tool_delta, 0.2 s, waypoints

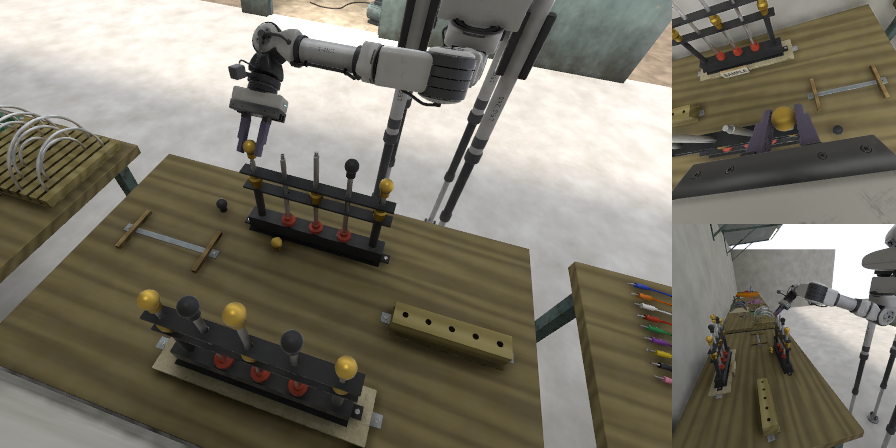R -163 470 577, -21 70 -68, -96 0 29, 29. Base. Camera 1556, 4 78 62, 100 -5 0

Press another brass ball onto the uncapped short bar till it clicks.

R503501499500500500471 B500500500
